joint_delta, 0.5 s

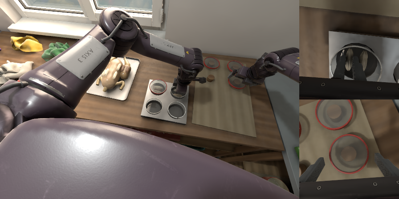R joints 87 33 -116 57 -45 -2 127, 700 -316 69, 41 -6 -91, -14 -99 0, 110. L joints 88 0 -122 67 -58 0 79, 546 -5 27, 17 3 -98, -97 -14 -17, 14. Torso joints 750. Base. Camera 118 20 661, 44 16 -89, 34 -94 0

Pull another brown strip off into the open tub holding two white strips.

R500500500499500500500501 L498500499497502500498515 B500500500
